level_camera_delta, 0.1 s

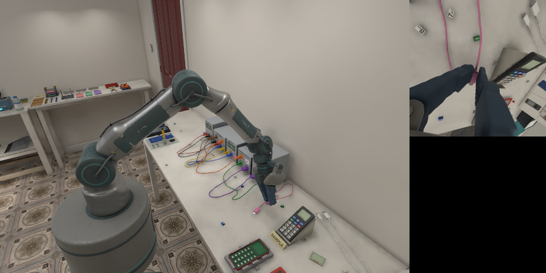R 245 713 738, 19 93 -31, 43 -36 -82, 10. Base. Camera 776, -2 47 88, 100 5 0

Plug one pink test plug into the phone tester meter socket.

R526453532504510499498 B500500500
